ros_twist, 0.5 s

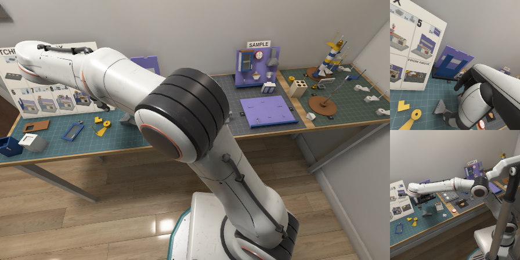R 476 531 149, 0 0 -100, 95 -32 0, 45, tips 22 20 177, 22 112 178, 9 62 106, -14 57 94, -31 55 85. Base. Camera 12 165 659, 56 5 -83, 9 -100 0

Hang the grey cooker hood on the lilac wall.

twist: {linear: {x: 0.001, y: 0.000, z: -0.090}, angular: {x: 0.00, y: 0.00, z: 0.00}}
gripper: {position: 0.045}
thumb: {thumb_x: 0.000, thumb_y: 0.000, thumb_z: 0.000}
index: {index_x: 0.000, index_y: 0.000, index_z: 0.000}
middle: {middle_x: 0.000, middle_y: 0.000, middle_z: 0.000}
ring: {ring_x: 0.000, ring_y: 0.000, ring_z: 0.000}
little: {little_x: 0.000, little_y: 0.000, little_z: 0.000}
cmd_vel: {linear: {x: 0.000, y: 0.000}, angular: {z: 0.000}}
